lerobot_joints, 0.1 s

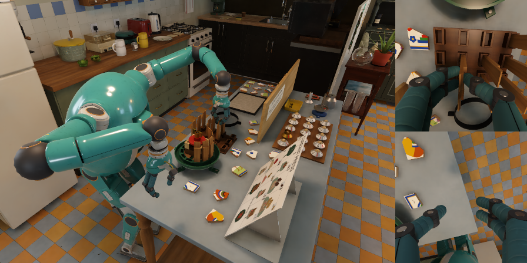R joints 93 105 -60 123 -71 91 -16, 375 -356 185, 0 0 -100, -52 -86 0, 45, tips 0 -32 145, 12 31 147, -12 31 147. L joints 116 70 -90 106 -76 80 -137, 482 195 131, 0 0 -100, -96 28 0, 2, tips 0 10 145, 12 -9 147, -12 -9 147. Torso joints 434. Base. Camera 622 -883 803, -19 80 -57, 97 24 1
{"right_j1.pos": 92.5, "right_j2.pos": 104.8, "right_j3.pos": -59.9, "right_j4.pos": 123.2, "right_j5.pos": -70.8, "right_j6.pos": 91.1, "right_j7.pos": -15.8, "right_grip.pos": 36, "right_thumb_x.pos": 0.0, "right_thumb_y.pos": -31.7, "right_thumb_z.pos": 145.4, "right_index_x.pos": 11.5, "right_index_y.pos": 30.7, "right_index_z.pos": 146.8, "right_middle_x.pos": -11.5, "right_middle_y.pos": 30.8, "right_middle_z.pos": 146.9, "left_j1.pos": 116.3, "left_j2.pos": 69.9, "left_j3.pos": -90.2, "left_j4.pos": 106.3, "left_j5.pos": -75.6, "left_j6.pos": 80.2, "left_j7.pos": -137.2, "left_grip.pos": 2, "left_thumb_x.pos": 0.0, "left_thumb_y.pos": 9.9, "left_thumb_z.pos": 145.4, "left_index_x.pos": 11.5, "left_index_y.pos": -9.1, "left_index_z.pos": 146.7, "left_middle_x.pos": -11.5, "left_middle_y.pos": -9.3, "left_middle_z.pos": 146.5, "t1.pos": 434.4, "forward.pos": 0.0, "left.pos": 0.0, "turn_left.pos": 0.0}

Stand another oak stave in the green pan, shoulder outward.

{"right_j1.pos": 92.2, "right_j2.pos": 104.7, "right_j3.pos": -60.1, "right_j4.pos": 123.1, "right_j5.pos": -71.0, "right_j6.pos": 90.8, "right_j7.pos": -15.8, "right_grip.pos": 36, "right_thumb_x.pos": 0.0, "right_thumb_y.pos": -31.0, "right_thumb_z.pos": 144.9, "right_index_x.pos": 11.5, "right_index_y.pos": 30.6, "right_index_z.pos": 146.9, "right_middle_x.pos": -11.5, "right_middle_y.pos": 30.7, "right_middle_z.pos": 147.0, "left_j1.pos": 119.4, "left_j2.pos": 69.9, "left_j3.pos": -89.8, "left_j4.pos": 106.2, "left_j5.pos": -72.7, "left_j6.pos": 82.5, "left_j7.pos": -138.0, "left_grip.pos": 0, "left_thumb_x.pos": 0.0, "left_thumb_y.pos": -15.1, "left_thumb_z.pos": 130.9, "left_index_x.pos": 11.5, "left_index_y.pos": 7.7, "left_index_z.pos": 137.9, "left_middle_x.pos": -11.5, "left_middle_y.pos": 7.5, "left_middle_z.pos": 137.7, "t1.pos": 435.7, "forward.pos": -0.1, "left.pos": -0.2, "turn_left.pos": 0.0}
